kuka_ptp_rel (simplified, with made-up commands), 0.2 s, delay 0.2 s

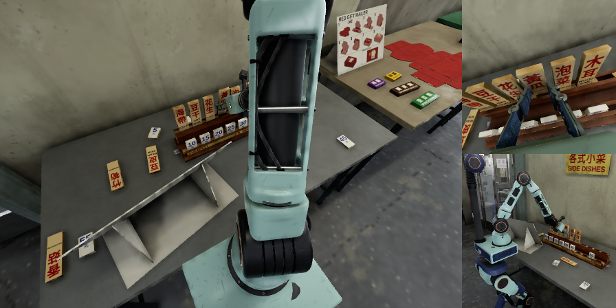R joints 23 25 -11 129 119 36 -142, 556 -184 944, 77 5 -64, 3 -100 -5, 40. Torso joints 332. Base. Camera -15 99 1460, 53 -29 -80, -48 -88 0

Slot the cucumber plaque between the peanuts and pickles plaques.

PTP_REL {A1 -1.20, A2 -0.93, A3 0.49, A4 -1.08, A5 -2.50, A6 -4.84, A7 3.45}
GRIP(29.7)
